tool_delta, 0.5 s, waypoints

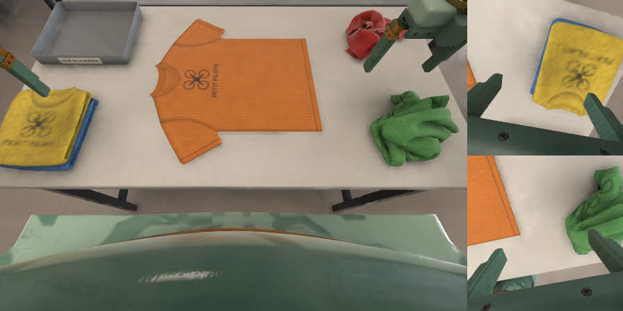R 332 305 320, 0 100 0, 100 0 0, 110. L -421 305 258, 0 100 0, -100 0 -1, 110. Base. Head 0 68. Camera 499, 0 93 38, 100 0 0

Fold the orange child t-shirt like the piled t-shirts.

R501500501 L500500500500500501500 B536485500
